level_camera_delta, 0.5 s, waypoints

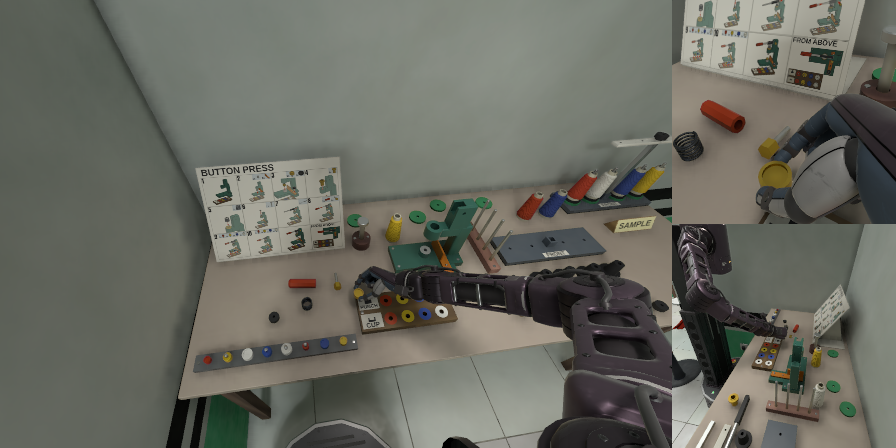R 60 641 336, -67 71 -23, -33 0 94, 12, tips 13 22 104, 13 55 105, 6 38 53, -8 34 48, -18 34 43. Base. Camera 700, 0 75 67, 100 0 0

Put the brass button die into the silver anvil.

R540492513499544501488t501510498i502490497m500500500r499501499l500501500 B500500500
